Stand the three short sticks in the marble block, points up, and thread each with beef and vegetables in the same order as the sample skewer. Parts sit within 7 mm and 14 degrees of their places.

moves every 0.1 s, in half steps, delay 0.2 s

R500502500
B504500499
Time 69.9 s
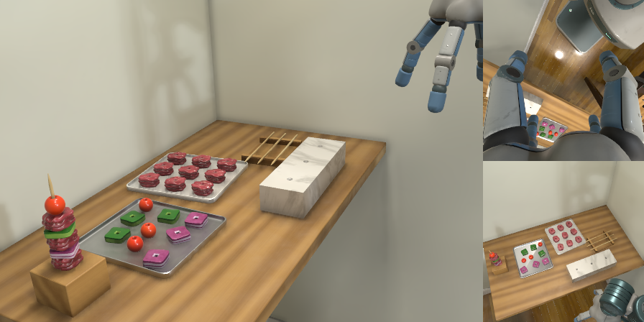C523 R579555440500600500433500425161t500407658i593500658m500593658r407500658e650499436

B516500496
B530500492
B542500488
B551499486
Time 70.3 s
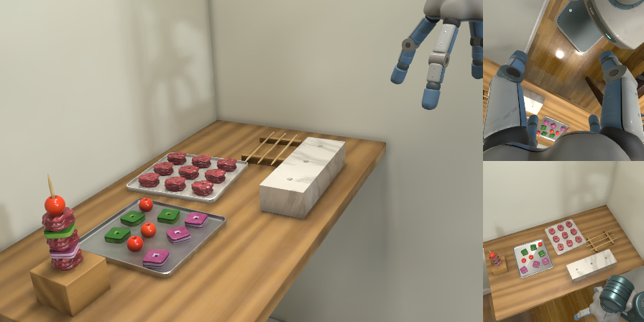C523 R575554446500600500433500426161t500407658i593500658m500593658r407500658e646499441

B556499484
R499506502 B556499485
B552499487
B544499489
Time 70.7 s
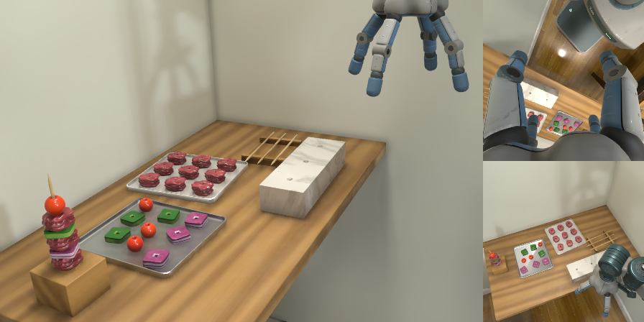C523 R560555466500600500429500429161t500407658i593500658m500593658r407500658e631499457

B532500493
B517500497
hold
hold
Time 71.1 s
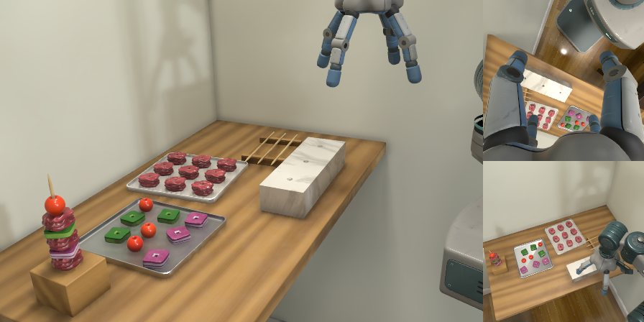C523 R551555479500600500427500431161t500407658i593500658m500593658r407500658e622499468

hold
hold
hold
hold
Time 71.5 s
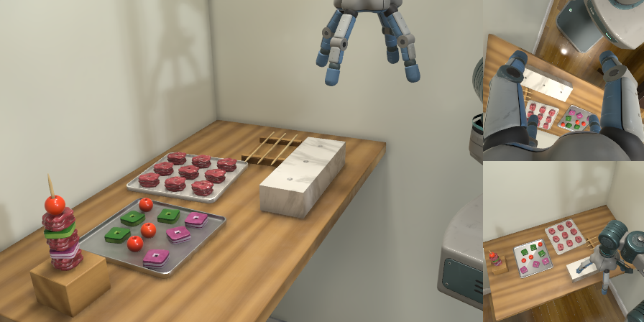C523 R551555478500600500427500431161t500407658i593500658m500593658r407500658e622499468

R478516535500506500500t500512500i488500500m500488500r512500500e475502492
R458530569500510500500e449498495
R450540579500512500500t500511499i489500499m500489499r511500499
R456542578500514500500t500510499i490500499m500490499r510500499
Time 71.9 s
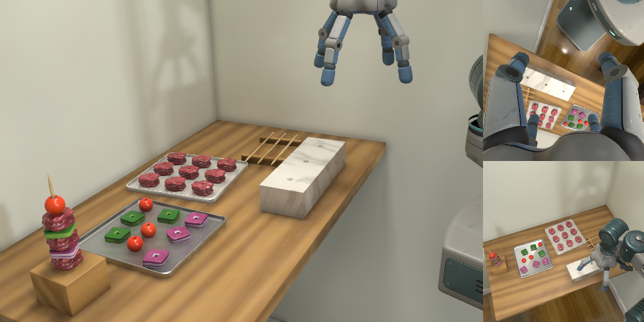C523 R547558485500600500425500434149t500417658i584500658m500584658r416500658e617499467

R460548575502514499500t500512500i489500500m500489500r511500500
R457550571502512501500t500512500i488500500m500488500r512500500
R459550571502512501500t500513500i488500500m500488500r512500500
R461552570502512501500t500512500i488500500m500488500r512500500
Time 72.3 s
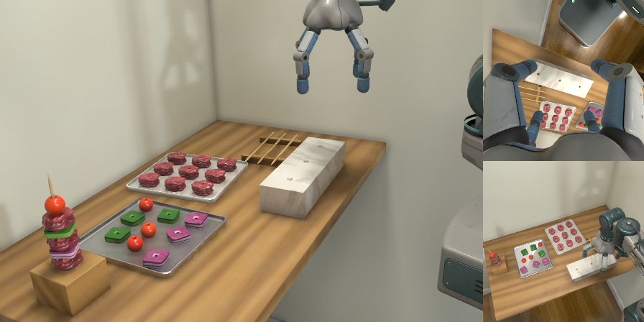C523 R539566499501600499420500441126t500428657i574500658m500574658r426500658e606498471

R458552567502512501500t500512500i488500500m500488500r512500500
R460552566502512501500t500512500i488500500m500488500r512500500
R461552566502510501500t500512500i488500500m500488500r512500500
R461552564502510501500t500512500i488500500m500488500r512500500
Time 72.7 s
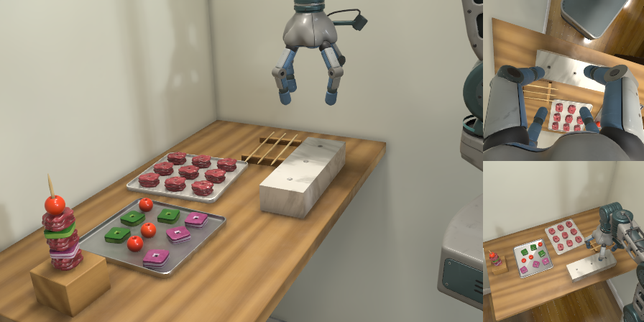C523 R530577515501600499414500449093t500446657i558500658m500558658r442500658e591501480

R461552564502512501500t500512500i488500500m500488500r512500500
R461552566501512502500t500512500i488500500m500488500r512500500
R461552566501512502500t500512500i488500500m500487500r513500500
R461550564502512501500t500512500i487500500m500487500r513500500
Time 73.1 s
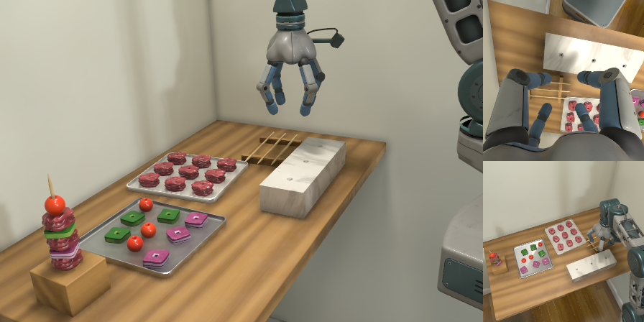C523 R522588529501600499410500456063t500461658i543500658m500543658r457500658e579508489

R466544552502510501500t500512500i487500500m500487500r513500500
R475534540502506501500t500505500i487500500m500487500r513500500
R488520524502504501500t500505500i494500500m500494500r506500500
Ri494500500m500494500r506500500
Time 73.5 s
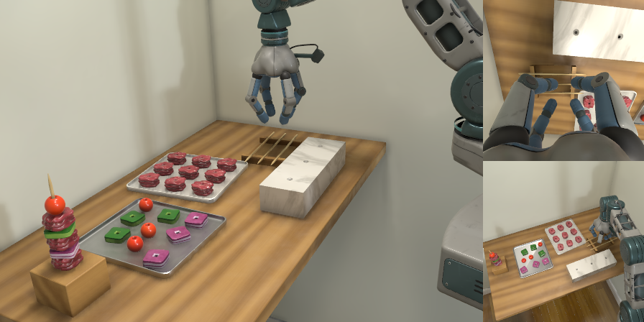C523 R515596540501600499407500462034t500475658i528500658m500528658r472500658e569516496

R498502501t500504499i495500498m500495498r505500498
Rt500508496i487500494m500487494r513500494
Rt500501500i499500500m500499500r501500500
Rt500498502
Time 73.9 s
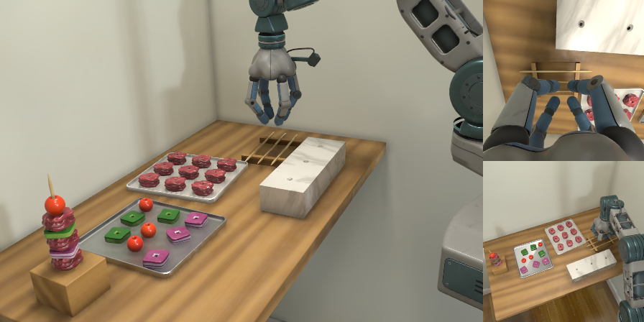C523 R514597541500600500407500463021t500480656i520500656m500520656r480500656e569516497

R502506499t500496502
R505522497
R511542493
R516560492
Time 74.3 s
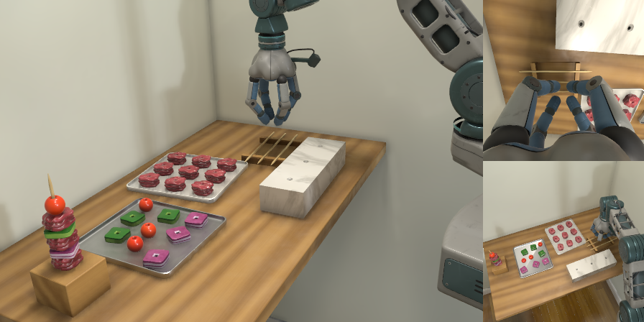C523 R514598541500600500407500463024t500478658i521500657m500521657r479500657e569516497

R518570491
R513566493
R507556496
R503540497
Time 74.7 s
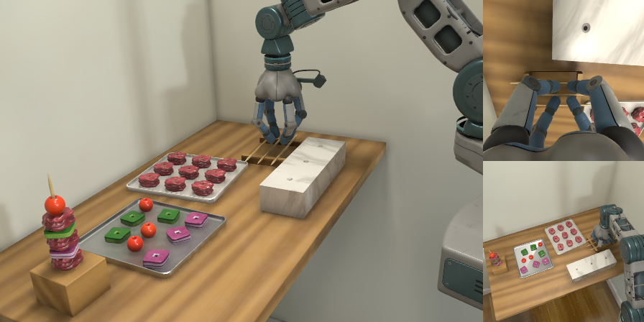C523 R518612540500600500407500463025t500478657i522500657m500522657r478500657e569518498

R502528499
R500516500
hold
hold
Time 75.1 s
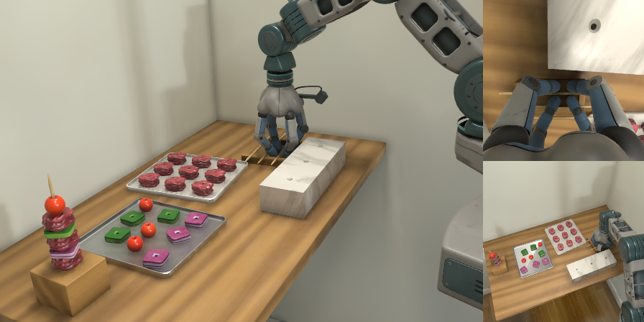C523 R518618539500600500407500463025t500478657i522500657m500522657r478500657e568520499

hold
hold
hold
R498504501
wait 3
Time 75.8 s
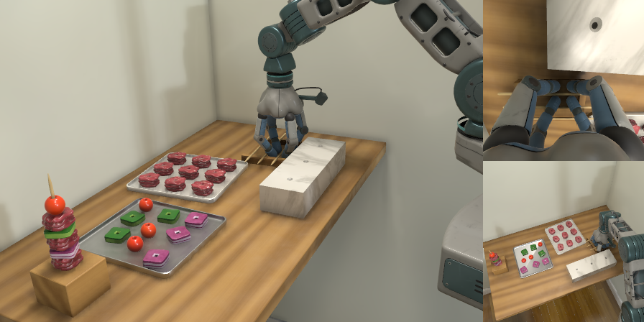C523 R518619539500600500407500463025t500478657i522500657m500522657r478500657e568520499

R500500500
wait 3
Rt500505500i495500500m500495500r505500500
hold
Rt500505500i495500500m500495500r505500500
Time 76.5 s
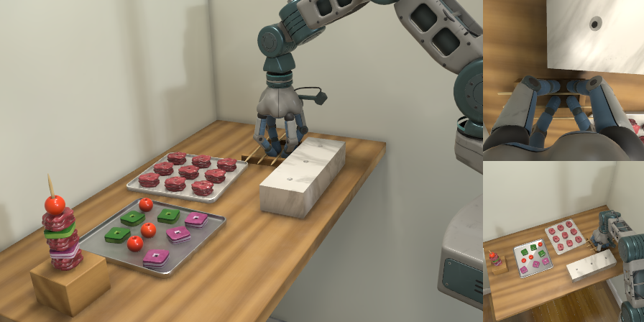C523 R518618539500600500407500463025t500478657i522500657m500522657r478500657e568520499

Rt500505500i495500500m500495500r505500500
Rt500505500i495500500m500495500r505500500
Rt500503500i495500500m500495500r505500500
Rt500502498i497500498m500497498r503500498
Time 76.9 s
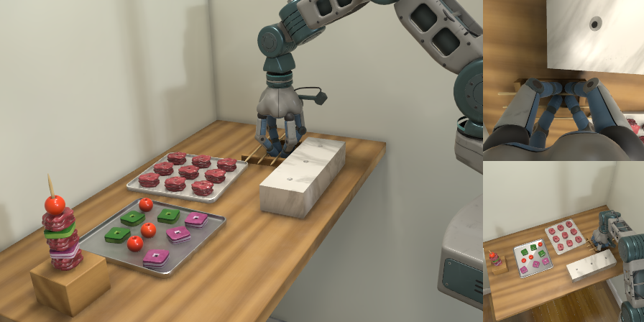C523 R518618539500600500407500463013t500484658i516500658m500516658r484500658e568520499

Rt500503498i496500497m500496497r504500497
R501486498499500502500
R500458494499502504500i497500498
R503442489499508511500t500502499
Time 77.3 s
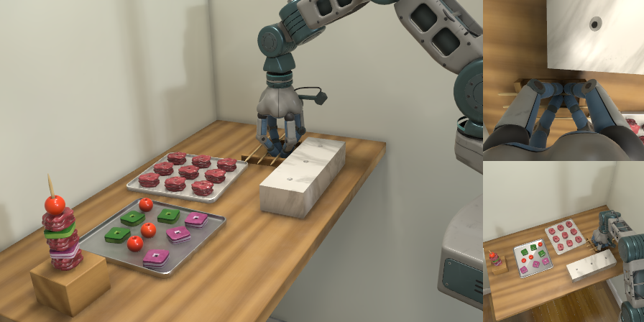C523 R518618539500600500407500463010t500486657i514500657m500514657r486500657e568519499

R501450481499516521500
R505460478497520528500
R506464474495522530500
R505466470494522531500
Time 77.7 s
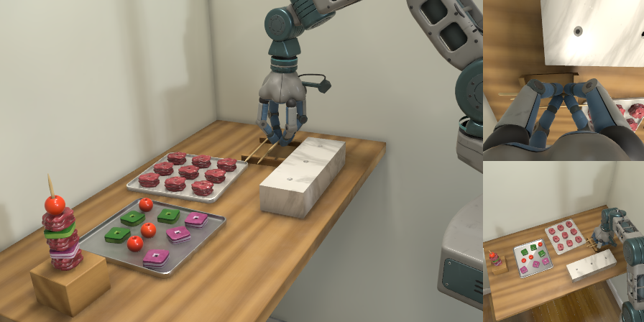C523 R518607536489599500405490470010t500486657i515500657m500514657r486500657e578512495

R504468468492522531500
R504470468490522532500
R503470466490520532500
R503472466490520532500
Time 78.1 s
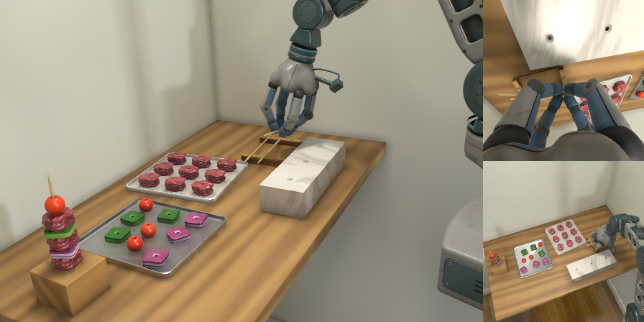C523 R518601531470595500406470485010t500486657i515500657m500514657r486500657e588506491

R505472465487518530500
R505474464485518531500
R505476464485518531500
R504476462485518531500
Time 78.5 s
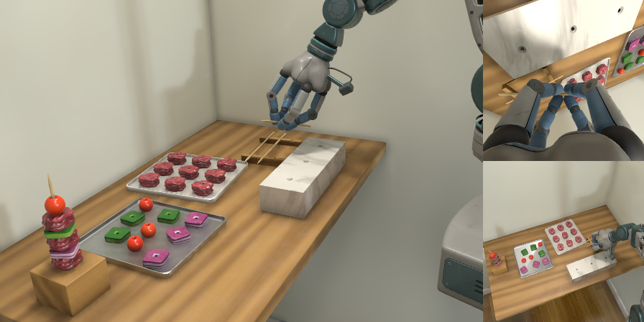C523 R518594524449586499414449501010t500486657i515500657m500514657r486500657e599502486

R502476460485516531500
R502478460483514531500
R504480462481514532500
R504482462481514530500
